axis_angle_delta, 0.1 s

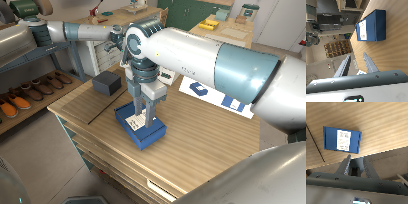R 471 -84 197, 0 1 -100, -20 -98 -1, 50. L 670 110 189, -18 -89 -42, 8 42 -91, 50. Base. Camera 232 -298 576, 58 44 -69, 65 -76 6

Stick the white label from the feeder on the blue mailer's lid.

right position: -0.3 -2.1 1.5; rotation: -0.88 0.47 -0.10 0.3
left position: 2.2 2.7 1.1; rotation: 0.02 -0.03 1.00 0.5
base: 0.0 0.0 0.0
